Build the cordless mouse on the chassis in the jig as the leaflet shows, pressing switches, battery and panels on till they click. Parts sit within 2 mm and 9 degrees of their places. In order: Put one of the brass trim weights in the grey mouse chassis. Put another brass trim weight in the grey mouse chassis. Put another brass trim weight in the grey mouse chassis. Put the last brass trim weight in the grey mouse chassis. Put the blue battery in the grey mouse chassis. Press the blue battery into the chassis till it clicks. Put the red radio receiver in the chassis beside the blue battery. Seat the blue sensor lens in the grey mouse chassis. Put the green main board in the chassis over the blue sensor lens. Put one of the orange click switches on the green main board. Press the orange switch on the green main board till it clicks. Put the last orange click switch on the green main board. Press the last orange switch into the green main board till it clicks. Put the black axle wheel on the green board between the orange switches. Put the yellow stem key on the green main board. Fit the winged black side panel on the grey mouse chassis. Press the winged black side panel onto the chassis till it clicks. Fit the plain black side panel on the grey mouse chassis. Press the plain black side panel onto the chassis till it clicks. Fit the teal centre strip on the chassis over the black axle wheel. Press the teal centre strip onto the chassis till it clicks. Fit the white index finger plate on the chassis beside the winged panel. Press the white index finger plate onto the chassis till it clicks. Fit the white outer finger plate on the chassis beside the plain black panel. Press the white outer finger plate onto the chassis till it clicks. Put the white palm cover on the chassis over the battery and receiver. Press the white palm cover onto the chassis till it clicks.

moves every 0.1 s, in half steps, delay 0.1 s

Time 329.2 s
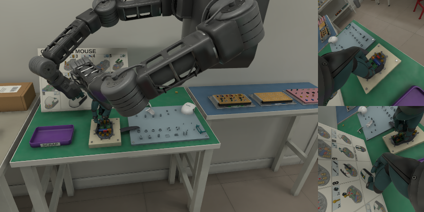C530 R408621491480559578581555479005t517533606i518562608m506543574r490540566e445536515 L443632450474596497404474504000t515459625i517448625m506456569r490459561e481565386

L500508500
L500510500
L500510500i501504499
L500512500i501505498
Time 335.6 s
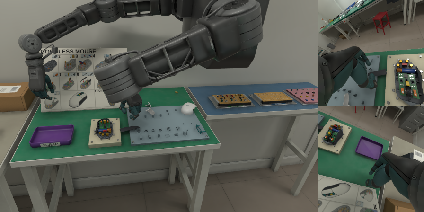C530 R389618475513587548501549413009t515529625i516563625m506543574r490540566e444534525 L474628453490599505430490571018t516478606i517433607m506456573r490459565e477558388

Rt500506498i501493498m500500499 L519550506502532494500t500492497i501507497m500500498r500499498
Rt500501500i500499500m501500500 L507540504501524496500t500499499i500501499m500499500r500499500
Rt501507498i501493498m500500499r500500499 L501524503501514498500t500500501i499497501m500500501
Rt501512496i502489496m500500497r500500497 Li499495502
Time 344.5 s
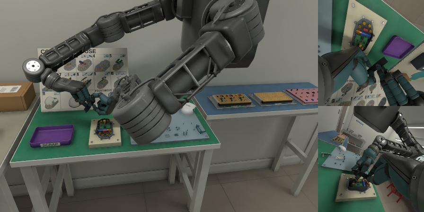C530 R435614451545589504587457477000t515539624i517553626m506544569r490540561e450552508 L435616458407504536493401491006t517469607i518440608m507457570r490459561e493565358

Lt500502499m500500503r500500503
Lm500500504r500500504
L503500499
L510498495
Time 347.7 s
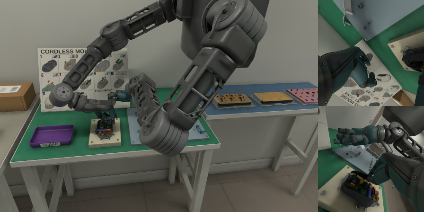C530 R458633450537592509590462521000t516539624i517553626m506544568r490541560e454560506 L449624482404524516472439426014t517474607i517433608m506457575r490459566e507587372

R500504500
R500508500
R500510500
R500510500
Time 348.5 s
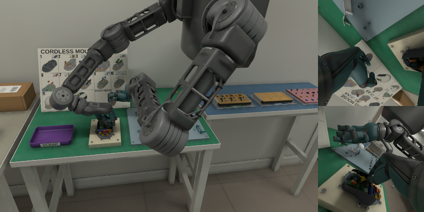C530 R458635449539592510589460520000t516540624i517554626m506544568r490541560e455562504 L449624482404524516472438426014t517474607i517433608m506457575r490459566e507587372

hold
hold
hold
hold
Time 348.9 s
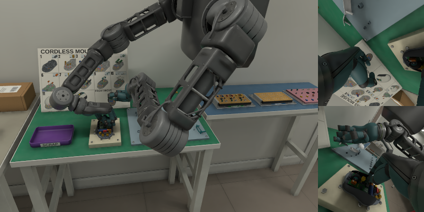C530 R458635450539592510590460520000t516540624i517554626m506544568r490541560e455562505 L449624482404524516472439426014t517474607i517433608m506457575r490459566e507587372

Rt500502499i500494498
hold
Ri500496498
Rt500501500i500499500
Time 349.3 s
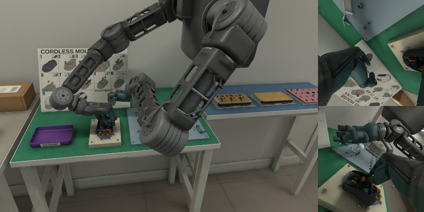C530 R458635450539592510590460520000t516540624i516554626m506544568r490541560e455562505 L449624482404524516472439426014t517474607i517433608m506457575r490459566e507587372

Rt500499500i500502500
Rt500497500i500504500
Ri500503499
hold
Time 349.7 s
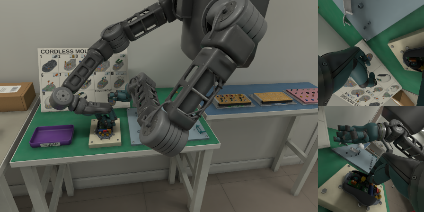C530 R458635450539592510590460520000t515539624i516554626m506544568r490541560e455562505 L449624482404524516472439426014t517474607i517433608m506457575r490459566e507587372

hold
Rt500497501i500502500
R498498499t500496501
R496492499
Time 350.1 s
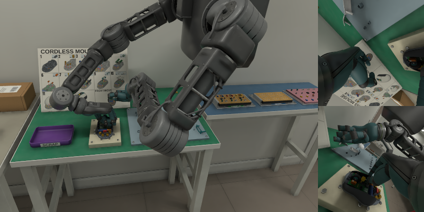C530 R458635450539592510590460520000t516539623i516557625m506544568r490541560e455562505 L449624482404524516472439426014t517474607i517433608m506457575r490459566e507587372

R492486498t501496501
R490476499i500501500
R488472498t500501500i499500500m500500502r500499503
R492480499i500499500r500499504
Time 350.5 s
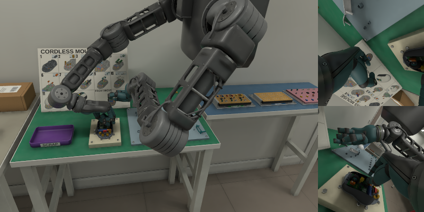C530 R457634449539592510590460520000t516535624i516558626m506544568r490541560e454560505 L449624482404524516472439426014t517474607i517433608m506457575r490459566e507587372

Rt499502500m500500502r500499505
Rm500500502
Rm500500502
Rm500500502
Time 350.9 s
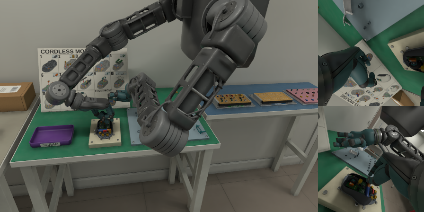C530 R455630449539592510590460520000t516537624i516557626m506543570r490540565e454559505 L449624482404524516472439426014t517474607i517433608m506457575r490459566e507587372

R503500505499500510500t499505500i500494500m500500503
R508502513493500529500
R511502525490500545500t500505500
R514508528488500551500t501505498i501494498e478464589
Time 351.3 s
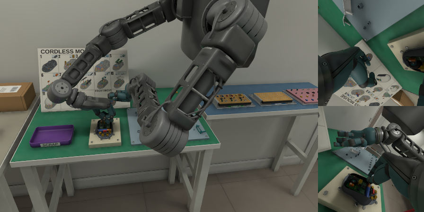C530 R456631450531595508593468520000t515540625i516554626m506543574r490540566e452558510 L449624482404524516472438426014t517474607i517433608m506457575r490459566e507587372

R514514521490500545500t502513495i503486495m500500498r500500498e485468567
R509510511492500527500m500500497r500500497
Rt500505499i500495499m500500497
R500500500t500504499m500500497r500500497
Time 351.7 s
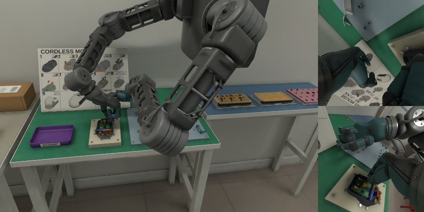C530 R457633454503600502598497522000t515542624i518552626m506543573r490540565e449552524 L449624482404524516472439426014t517474607i517433608m506457575r490459566e507587372

Rt500504499m500500497r500500497
Rm500500497r500501498
Rt501504498i501496499
hold
R500502500
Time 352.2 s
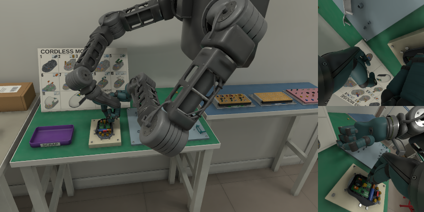C530 R457633454501600501598499522000t514541625i516552626m506543568r490541560e449552525 L449624482404524516472439426014t517474607i517433608m506457575r490459566e507587372

R500506500
R500510500
R500512500
R500512500i501497499
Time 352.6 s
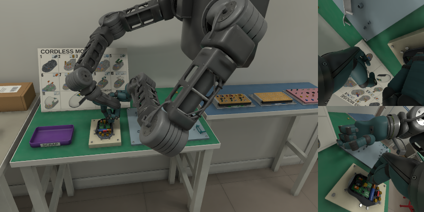C530 R457634454501600501598498522000t515540624i517551626m506543568r490541560e449553524 L449624482404524516472439426014t517474607i517433608m506457575r490459566e507587372

R500512500t500505498i501495498m500500501
R500516500i501494498r500500501
R499520502t500506499
R499522502m500500501
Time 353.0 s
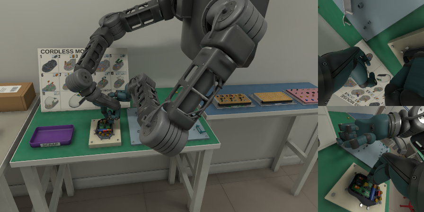C530 R457635454502600501598498522000t515542623i518549625m506543568r490541561e449553524 L449624482404524516472439426014t517474607i517433608m506457575r490459566e507587372

R501500498t500506499i501495498
R502500501t501507498i501493497
hold
Rt501509498i500493497
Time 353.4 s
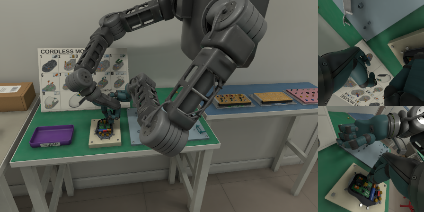C530 R457635454501600501598498522000t515542624i518549625m506543569r490541561e449553524 L450624482404524516472439426014t517474607i517433608m506457575r490459566e507587372

hold
Rr500500501
Ri501494498
R500494500t503508498i501496499m500500501 L502498501
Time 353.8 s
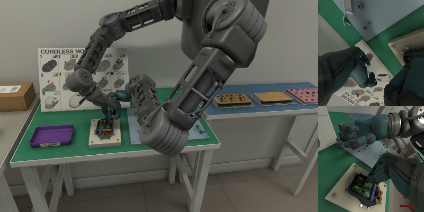C530 R457634454502600501598498522000t513541625i517548624m506543569r490541562e449553524 L449624482404524516472439426014t517474607i517433608m506457575r490459566e507587372

R498478499t502501498i499503500m500500503r500499502 L503494505
R498464499t502494500i499510501m500500504r500499503 L502490507
R500458500t502492499i498513501m500500504r500499504 L501488509
R500470500t502494500i499510500 L502490507
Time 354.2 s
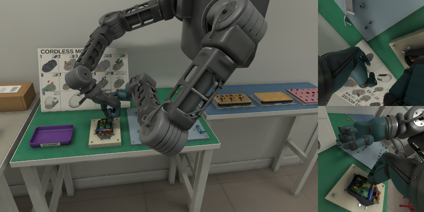C530 R457631454501600501598499522000t513539624i517550625m506543572r490540564e449552525 L450623483404524516472439426014t517474607i517433608m506457575r490459566e506587373

R500486500
hold
hold
hold
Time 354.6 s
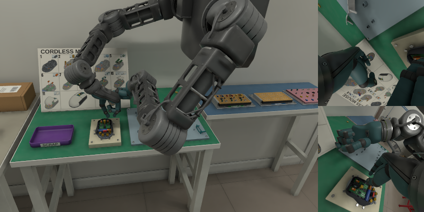C530 R457627454501600501598499522003t515534624i516560625m506543574r490540566e448550526 L450621484404524516472438426014t517474607i517433608m506457575r490459566e506587373

B497500502
B488500506
B476500512
B463501518
B451501524
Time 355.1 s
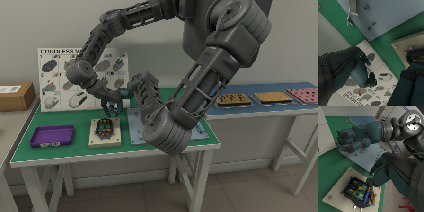C530 R461627453501600501597499523003t515534624i516560625m506543574r490540566e452550526 L453621483404524515473438426014t517474607i517433608m506457575r490459566e511587373

B442502529
B436504532
B432506534
B430507535
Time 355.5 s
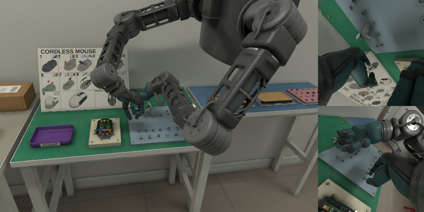C530 R481627451501600501596498529003t515534624i516560625m506543574r490540566e469550522 L471621481403524509478439424014t517474607i517433608m506457575r490459566e540587375

B432509535
B435510533
B441511530
B449511526
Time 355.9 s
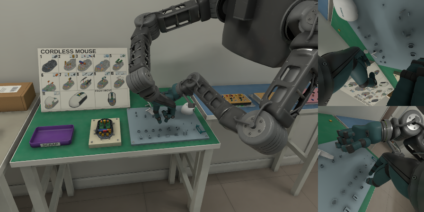C530 R511627448501600501592498539003t515534624i516560625m506543574r490540566e491550517 L498621476403524499485439422014t517474607i517433608m506457575r490459566e577587377

B460509522
B471507516
B483505509
hold
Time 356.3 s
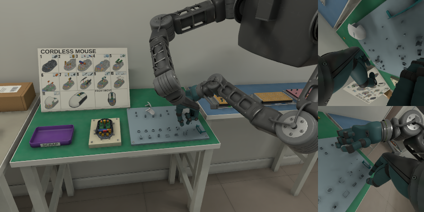C530 R534627445501600501589498545003t515534624i516560625m506543574r490540566e507550513 L520622472403524492491439422014t517474607i517433608m506457575r490459566e601587379

hold
hold
hold
hold
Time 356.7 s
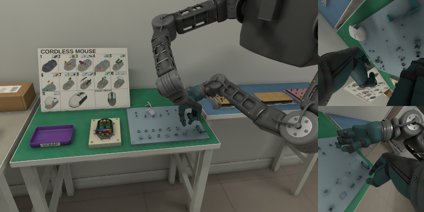C530 R535627445501600501589499546003t515534624i516560625m506543574r490540566e508550513 L520621472403524491492439422014t517474607i517433608m506457575r490459566e603587379

hold
hold
hold
Lt500501502i499497504
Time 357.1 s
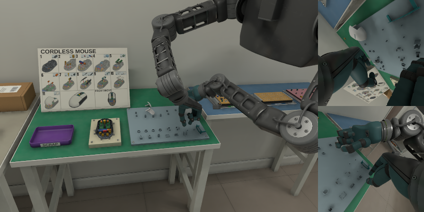C530 R535627445501600501589498546003t515534624i516560625m506543574r490540566e508550513 L520621472403524491492439422014t517474607i517433608m506457575r490459566e603587379

Lt501509511i498487513
Lt500524517i497473517
Lt500532514i499470512
Lt498529506i500476503
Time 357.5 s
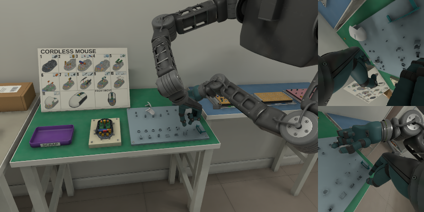C530 R535627445501600501589498546003t515534624i516560625m506543574r490540566e508550513 L521621472403524491492439422022t518478613i515425617m506457575r490459566e603587379

Li501488499
Lt498508499
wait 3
Rt500494501i499508502
Rt499480503i498523503
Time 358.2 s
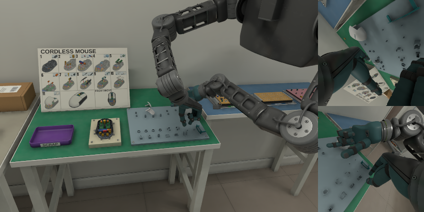C530 R535627445501600501589498546003t515534624i516560625m506543574r490540566e508550513 L521621472403524491492439422070t515512623i515397624m506457575r490459566e603587379

Rt500465501i499537500
Rt500461497i500537496
Rt501472496
hold
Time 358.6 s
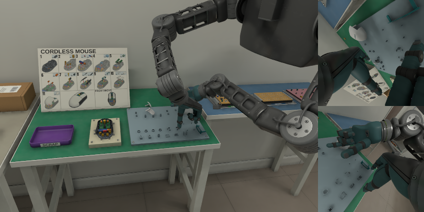C530 R535627445501600501589498546051t515503626i514594627m506543574r490540566e508550513 L521621472403524491492439422070t515512623i515397624m506457575r490459566e603587379

hold
hold
hold
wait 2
R486496496500512500500t499504501i500492502 L503498499495502492500t500492501i500504501
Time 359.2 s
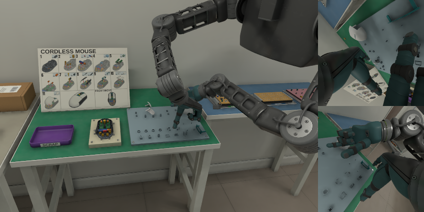C530 R535627445501600501589498546071t515488623i515605624m506543574r490540566e508550513 L521621472403524491492439422070t515512623i515397624m506457575r490459566e603587379

R473492490500526500500t499511501i500482497 L503496499490502482500t500484501i500512501
R456490486498540499500t500513501 L507494497486504474500t500485501i500512501
R453488484497548501500t500512498i500487490 L512494496484506469500t500487500i500508499
R450488485497550501500t500510493i501488485 L520494494484508466500t500487500i500508499
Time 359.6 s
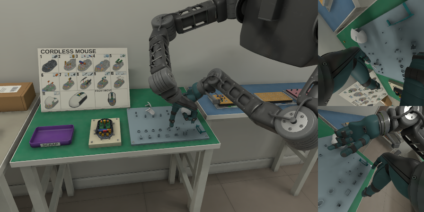C530 R529625443501600500596499527051t515500624i515587621m506543574r490540566e508550515 L522621472407536491482435426049t515497624i515409626m506457575r490459566e598584379

R454488483498550499500t500512487i501489488e494492527 L526494493484508466500t500486500i500510499
R453488484498550499500t501511484i502489492 L533496490484510466500t500487500i500512500
R454488483497550501500t501512488i501491498 L535498489484512466500t500489500i500512500
R455488485497550501500t502512494i501495500 L538498489484512466500t500491500i500512500
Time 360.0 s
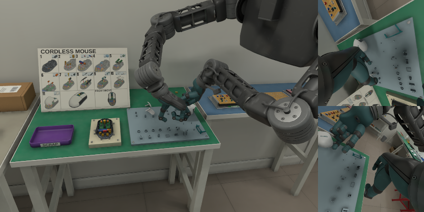C530 R520623439501600499600499492029t516514610i516574608m506543574r490540566e506549521 L528621470417556492461434436029t515482624i515421625m506457575r490459566e590578379

R455490485497550498500t501510498i501495500 L541500488485512467500t500492500i500512500
R458488485497550498500t500503499 L541502488485512467500t500491500i500512500
R459490486497550498500i500497500e496490526 L542504486487514465500t500496500i500505500
R460488484498550499500t500499500e497490527 L539506487488516466500t500497499i500503499m500500498r500500499
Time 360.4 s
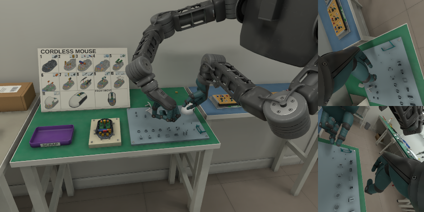C530 R511621436501600497591498458017t517524606i518568608m506543574r490540566e506550527 L537622468432573493441439447011t515472625i515435625m507457575r490459566e586574379

R459490486498550499500t501503500e499492528 L536510488490516467500t499497500i500503500m499500500r500500501
R462490485497550498500t501504500e500496526 L534516488490516467500
R463490488497548498500t500502499i500498499r500500499 L531518489491516466500t500497500m500500501
R469492490497540498500t500504499i501494498m500500497r500500497 L525522490491518466500t500497499i500503499m500499500r500500499
